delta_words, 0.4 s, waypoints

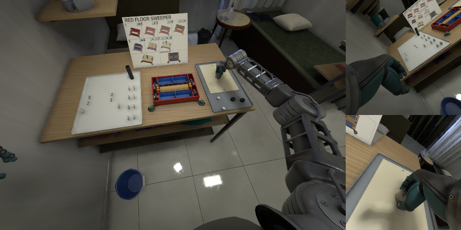R 322 579 640, 0 100 0, 9 0 100, 33, tips 15 23 124, 24 70 125, 6 71 125, -10 40 62. L -491 366 26, -1 100 1, 13 1 -99, 28, tips 15 -25 125, 24 -69 126, 7 -69 126, -10 -40 66. Base. Head -25 61. Camera 1446, 0 88 48, 100 0 0

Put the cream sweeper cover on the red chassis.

R up 2 close 15t501513497i499493498m500492498r500501496 L right 0 open 1t500501500m500500500r500500500 B500500500 E501500
